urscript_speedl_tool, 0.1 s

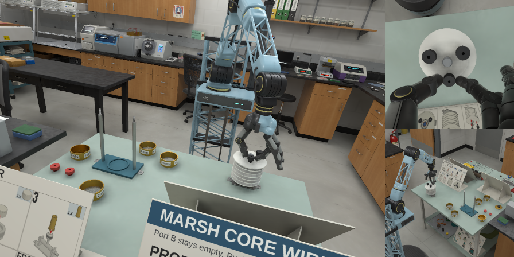R 281 450 772, 0 100 0, 91 0 -42, 24, tips 0 -26 176, 30 107 170, 0 22 177, -30 108 169. Base. Camera 619, 5 43 90, 99 -11 0

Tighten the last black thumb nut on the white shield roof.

speedl(in_tool([0.003, 0.002, 0.008, 0.00, -0.01, -1.81]), a=5)
rq_move(216)
set_thumb([0.000, 0.000, 0.000])
set_index([0.000, 0.000, 0.000])
set_middle([0.000, 0.000, 0.000])
set_ring([0.000, 0.000, 0.000])
set_base([0.000, 0.000, 0.00])
